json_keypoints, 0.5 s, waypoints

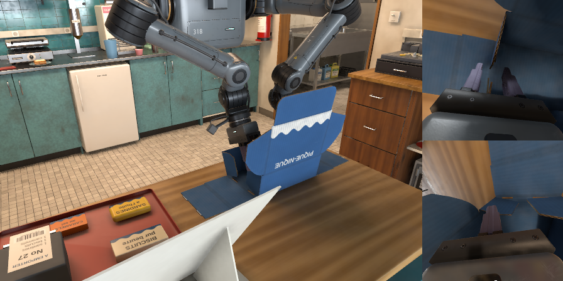R 471 -128 97, 44 1 -90, -90 0 -44, 0. L 425 115 40, 50 0 -87, -1 -100 0, 45. Base. Camera 1086 -636 537, -78 47 -41, 53 85 -2
{"right": {"points": [419.1, -129.3, 204.5, 480.4, -127.8, 100.9, 462.4, -127.7, 92.2]}, "left": {"points": [365.0, 114.8, 143.8, 424.5, 82.4, 39.6, 424.8, 147.1, 39.8]}, "base": [0.0, 0.0, 0.000]}

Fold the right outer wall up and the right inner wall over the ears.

{"right": {"points": [416.5, -130.6, 195.7, 477.5, -130.3, 91.9, 459.5, -130.3, 83.2]}, "left": {"points": [393.0, 115.9, 128.2, 449.2, 102.5, 22.3, 449.3, 127.2, 22.2]}, "base": [-0.1, 0.0, 0.000]}
